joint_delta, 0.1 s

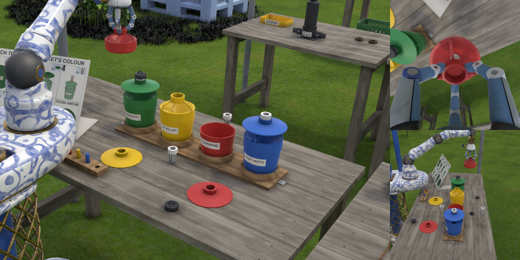R joints -9 52 -7 36 5 92 -18, 665 71 341, 0 -1 -100, 92 39 0, 41, tips 0 -29 145, 25 15 145, -25 14 145. Torso joints 582. Base. Camera -982 -1035 875, 81 38 -44, 44 -90 4

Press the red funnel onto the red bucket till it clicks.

R499498500503500499500485t500534481i460476469m539476470 B488452486
